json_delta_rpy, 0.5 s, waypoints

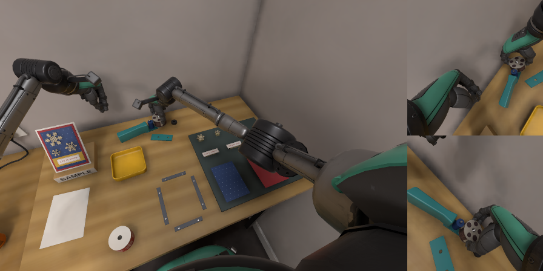R 665 -68 45, 1 0 -100, 97 25 1, 46, tips 15 16 124, 24 78 125, 6 77 125, -10 40 62, -21 39 56. L 660 113 150, -1 0 -100, -92 40 1, 0, tips 15 -43 124, 24 -51 126, 6 -53 125, -10 -41 60, -21 -40 54. Base. Camera 110 -30 557, 59 -26 -76, -37 -93 3

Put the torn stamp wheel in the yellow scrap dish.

{"right": {"position": {"x": -0.4, "y": 0.3, "z": 23.8}, "grip": 0.33, "thumb": {"thumb_x": 0.9, "thumb_y": 13.4, "thumb_z": -1.9}, "index": {"index_x": -0.9, "index_y": -8.7, "index_z": -1.0}, "middle": {"middle_x": 0.2, "middle_y": -7.4, "middle_z": -1.9}, "ring": {"ring_x": 0.1, "ring_y": 0.5, "ring_z": -4.2}, "little": {"little_x": -0.1, "little_y": 1.0, "little_z": -3.0}}, "left": {"position": {"x": -0.1, "y": 0.0, "z": 0.1}, "thumb": {"thumb_x": 1.2, "thumb_y": -4.2, "thumb_z": -1.0}, "index": {"index_x": -0.8, "index_y": 3.0, "index_z": -1.0}, "middle": {"middle_x": 0.0, "middle_y": 0.9, "middle_z": -0.3}, "ring": {"ring_x": -0.1, "ring_y": -0.2, "ring_z": -0.1}, "little": {"little_x": 0.3, "little_y": 0.0, "little_z": 0.0}}, "base": {"forward": -0.1, "left": 0.1, "turn_left": 0.0}}
